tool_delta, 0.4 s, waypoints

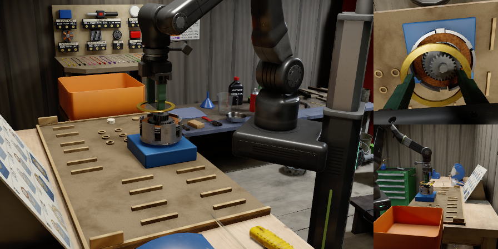R -78 315 1112, 0 100 0, 43 1 -90, 64. Base. Camera 1357, 1 32 95, 100 -2 0

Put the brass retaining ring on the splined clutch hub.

R509513500499500500502 B500500500
